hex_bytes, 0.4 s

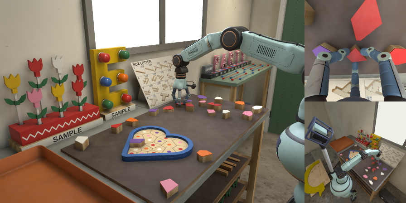R 159 444 1336, 0 100 0, -95 0 -30, 29, tips 0 -23 146, 19 11 146, -20 11 146. Base. Camera 481, 0 31 95, 100 2 0

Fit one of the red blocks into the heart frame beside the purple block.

83182D5DC800801855E53800800800800800800800800800800800800
